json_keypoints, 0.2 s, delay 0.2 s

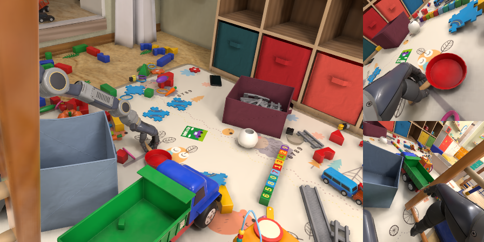R 356 26 355, 2 15 -99, 79 60 11, 96, tips 15 -12 123, 21 106 124, 4 106 125, -13 107 122, -28 104 102. L 282 721 33, 8 -2 -100, -41 -91 -2, 13, tips 13 -31 125, 22 -62 126, 4 -58 124, -13 -54 120, -28 -75 109. Camera 1129 -40 907, -56 63 -54, 72 69 7
{"right": {"points": [354.0, 7.1, 473.5, 310.0, -9.3, 348.7, 401.9, 60.4, 361.1], "thumb": [14.9, -12.0, 123.1], "index": [21.1, 105.6, 124.2], "middle": [3.9, 106.3, 125.3], "ring": [-12.6, 106.7, 121.6], "little": [-28.2, 104.4, 102.2]}, "left": {"points": [272.3, 723.4, 152.5, 275.5, 706.0, 32.6, 289.2, 736.5, 33.2], "thumb": [13.4, -31.5, 124.9], "index": [22.0, -62.0, 126.3], "middle": [3.6, -57.8, 124.1], "ring": [-12.5, -53.6, 120.3], "little": [-27.6, -75.5, 109.4]}}

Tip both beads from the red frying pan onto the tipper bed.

{"right": {"points": [353.9, 7.0, 473.5, 310.0, -9.3, 348.7, 401.9, 60.4, 361.2]}, "left": {"points": [273.3, 724.1, 155.4, 274.4, 703.1, 35.4, 291.5, 741.2, 36.2], "thumb": [13.8, -26.4, 125.3], "index": [21.9, -66.3, 126.5], "middle": [3.6, -62.0, 124.6], "ring": [-12.8, -57.0, 119.6], "little": [-27.7, -80.7, 109.4]}}
